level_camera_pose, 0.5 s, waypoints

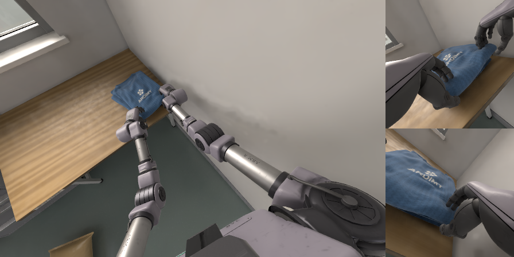R -187 730 515, -20 95 23, -62 -31 72, 44, tips 15 17 124, 23 76 125, 5 77 125, -13 77 121, -34 77 110. L -312 731 371, 14 92 37, 33 31 -89, 44, tips 15 -17 125, 23 -76 125, 5 -76 125, -13 -77 122, -34 -77 109. Base. Camera 816, 0 93 36, 100 0 0
R453683379480595523438469572044t500500500i500500500m500500500r500500500l500500500 L422683343514592537533531411044t500500500i500500500m500500500r500500500l500500500 B500500500

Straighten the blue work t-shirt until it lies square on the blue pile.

R453684379480595523438469572044i500500501 Lt500500499m500499501
